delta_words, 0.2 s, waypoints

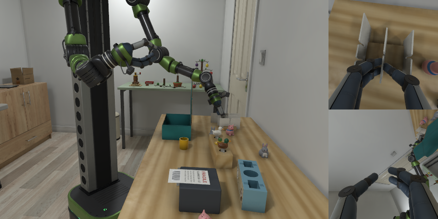R -43 6 882, 87 -7 49, -26 78 56, 22, tips 0 -20 145, 12 19 147, -12 19 147. L 339 365 1288, 43 90 8, 0 9 -100, 0, tips 0 6 145, 12 -8 146, -12 -8 146. Base. Camera 423, 0 24 97, 100 -1 0

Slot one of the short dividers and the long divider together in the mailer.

R down 1 near 1 tipaway 0 close 1t500499501i500500500m500500500 L up 50t500482490i500514493m500514493 B500501500
